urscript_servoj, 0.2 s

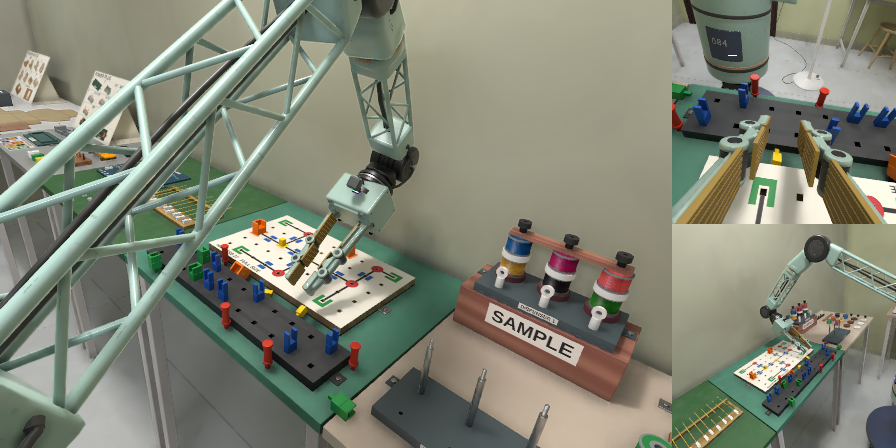R joints -17 55 86 13 93 10, 608 250 71, -82 -1 -58, -2 100 0, 38. Torso joints 57. Base. Camera 103 -249 530, 69 58 -43, 67 -74 7
servoj([-0.2910, 0.9594, 1.4956, 0.2220, 1.6216, 0.1708])
rq_move(199)
set_torso([0.057])
set_base([0.000, 0.000, 0.0000])

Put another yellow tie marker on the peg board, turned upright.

servoj([-0.2804, 0.9745, 1.4976, 0.2326, 1.6197, 0.1764])
set_base([0.000, 0.000, 0.0001])
